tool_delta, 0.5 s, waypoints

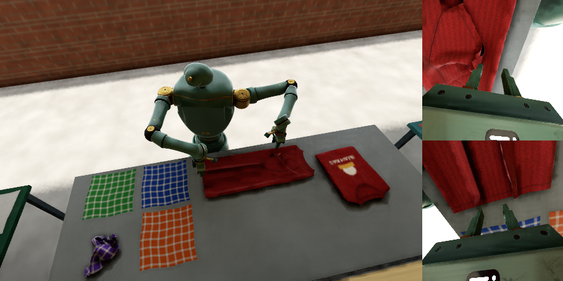R -103 1086 625, -1 100 -1, 13 -1 -99, 42. L 368 1071 804, 1 100 0, -13 0 99, 42. Base. Camera 1955, -3 78 62, 100 4 0

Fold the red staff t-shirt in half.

R475453490500500562497 L665390483500501554497 B500500500
